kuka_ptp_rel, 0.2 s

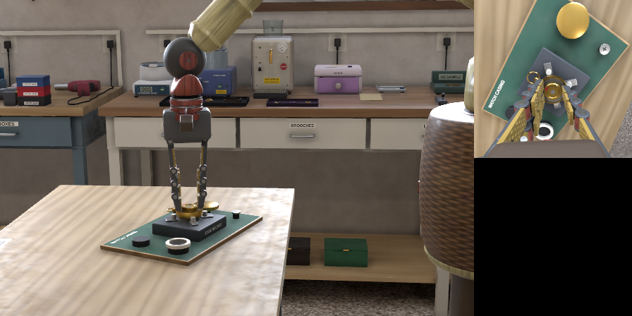R joints -41 43 23 68 1 45 98, 563 464 77, 0 1 -100, -84 -53 0, 31. Torso joints 303. Camera -165 1702 492, 44 -87 -23, -90 -44 -2

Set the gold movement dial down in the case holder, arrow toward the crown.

PTP_REL {A1 -0.05, A2 0.23, A3 -0.03, A4 -0.17, A5 0.00, A6 -0.02, A7 0.05}
GRIP(26.2)
